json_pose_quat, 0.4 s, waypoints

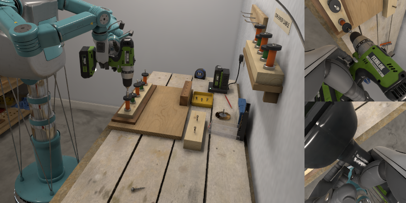R 453 -195 266, -6 72 -69, 0 -69 -72, 0, tips 20 57 110, 21 44 88, 5 37 79. L 493 -211 306, 14 -96 26, -4 25 97, 72, tips 15 13 123, 15 -105 123, 6 -43 74. Base. Camera 754 -1323 648, -7 90 -44, 99 10 3
{"right": {"position": [0.453, -0.195, 0.266], "rotation": [0.392, -0.920, -0.013, 0.025], "gripper": 0.000, "thumb": [0.020, 0.057, 0.110], "index": [0.021, 0.044, 0.088], "middle": [0.005, 0.037, 0.079]}, "left": {"position": [0.493, -0.211, 0.306], "rotation": [0.790, 0.608, 0.045, 0.060], "gripper": 0.072, "thumb": [0.015, 0.013, 0.123], "index": [0.015, -0.105, 0.123], "middle": [0.006, -0.043, 0.074]}, "base": [0.000, 0.000, 0.000]}

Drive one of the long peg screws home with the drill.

{"right": {"position": [0.452, -0.196, 0.266], "rotation": [0.389, -0.921, -0.014, 0.028], "thumb": [0.029, 0.086, 0.085], "index": [0.020, 0.035, 0.078], "middle": [0.006, 0.035, 0.069]}, "left": {"position": [0.491, -0.211, 0.302], "rotation": [0.790, 0.608, 0.046, 0.062], "gripper": 0.055, "thumb": [0.016, 0.012, 0.123], "index": [0.015, -0.089, 0.127], "middle": [0.007, -0.043, 0.074]}}
